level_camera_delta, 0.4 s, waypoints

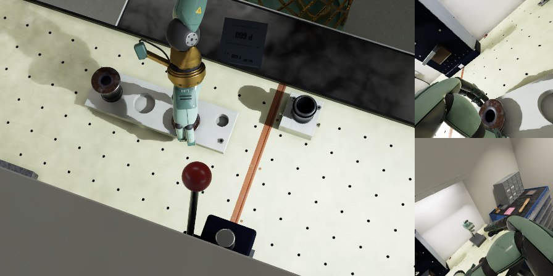R -70 742 710, 17 36 -92, -98 9 -15, 81, tips 13 -10 103, 18 89 104, 3 90 105. L -77 1151 365, 0 100 0, -7 0 100, 52, tips 13 -2 105, 18 -65 106, 3 -68 105. Camera 1182, -3 96 28, 100 3 0

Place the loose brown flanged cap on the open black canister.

R500500500500500500500 L500500500500500500481t501482499i499512498m500508498
